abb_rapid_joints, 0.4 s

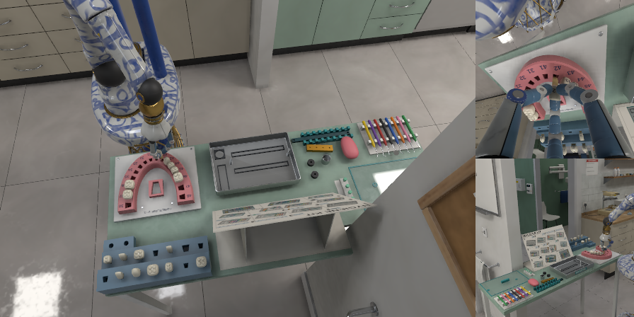R joints -13 0 18 138 -16 38 5, 340 116 96, 17 -11 -98, 78 62 6, 10, tips 0 -13 146, 10 6 146, -12 7 146. Torso joints 541. Base. Camera 944 253 1030, -48 11 -87, 21 98 0
MoveAbsJ [-13.3,-0.4,17.6,138.2,-16.5,38.3,5.3], vmax, fine, tool0;
g_MoveTo 9.9;
Set_thumb [0.0,-12.9,146.1];
Set_index [10.2,5.7,146.1];
Set_middle [-12.2,7.4,146.4];
Set_torso [540.9];
Set_base [0.0,0.0,0.0];

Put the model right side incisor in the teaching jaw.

MoveAbsJ [-13.3,-0.7,17.7,140.0,-18.3,35.2,7.0], vmax, fine, tool0;
g_MoveTo 0.0;
Set_thumb [0.0,-3.2,141.7];
Set_index [-1.9,-0.5,139.0];
Set_middle [2.5,0.0,138.4];
Set_base [0.0,-0.1,0.0];
